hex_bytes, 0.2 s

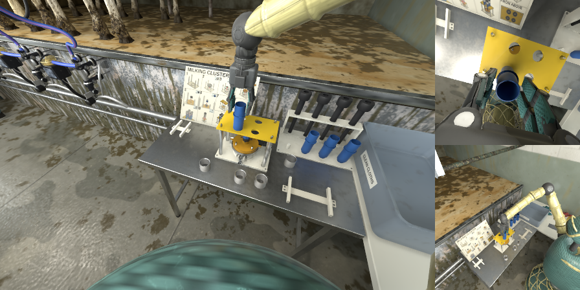R 84 337 529, 1 100 0, 94 -1 -35, 52. Camera 623, 0 71 70, 100 0 0

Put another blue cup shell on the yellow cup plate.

8027FB80180E7FD801885
